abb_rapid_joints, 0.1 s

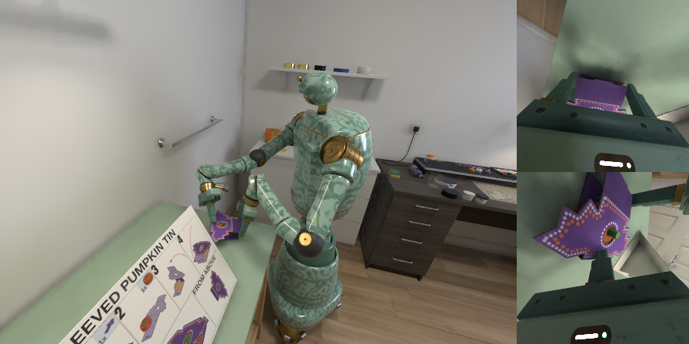R joints 60 -17 -31 40 88 -95 17, 526 160 56, -20 71 -68, -57 48 67, 0. L joints 39 39 -53 127 79 -125 106, 411 174 32, 28 1 -96, -1 100 0, 86. Torso joints 299. Base. Camera 467 942 657, -13 -89 -43, -99 11 7
T_ROB_R: MoveAbsJ [60.1,-17.1,-30.5,40.3,87.8,-94.8,17.3], vmax, fine, tool0;
T_ROB_R: g_MoveTo 0.0;
T_ROB_L: MoveAbsJ [38.7,38.9,-52.5,126.6,78.6,-125.3,106.5], vmax, fine, tool0;
T_ROB_L: g_MoveTo 86.3;
Set_torso [298.9];
Set_base [0.0,0.0,0.0];

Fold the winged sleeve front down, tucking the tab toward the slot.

T_ROB_R: MoveAbsJ [60.4,-17.5,-30.7,37.9,86.5,-93.1,15.5], vmax, fine, tool0;
T_ROB_L: MoveAbsJ [38.7,39.0,-52.6,126.5,79.1,-125.5,106.7], vmax, fine, tool0;
T_ROB_L: g_MoveTo 80.2;
Set_torso [298.0];
Set_base [-0.2,0.1,0.0];
